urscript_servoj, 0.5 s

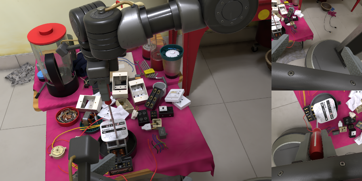R joints 12 -4 2 76 63 -85 118, 445 -306 286, 0 0 -100, -3 -100 0, 20. L joints 59 28 -103 84 -37 32 -154, 369 46 428, -45 -74 -49, -87 50 5, 110. Torso joints 773. Camera 371 296 808, -1 -75 -66, -99 8 -9
servoj([0.2137, -0.0666, 0.0283, 1.3201, 1.1062, -1.4892, 2.0538]) # right
rq_move(208) # right
servoj([1.0304, 0.4908, -1.7944, 1.4743, -0.6473, 0.5669, -2.6801]) # left
rq_move(0) # left
set_torso([0.773])

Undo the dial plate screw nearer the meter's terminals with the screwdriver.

servoj([0.2151, -0.0776, 0.0499, 1.3113, 1.0896, -1.4708, 2.0519]) # right
rq_move(255) # right
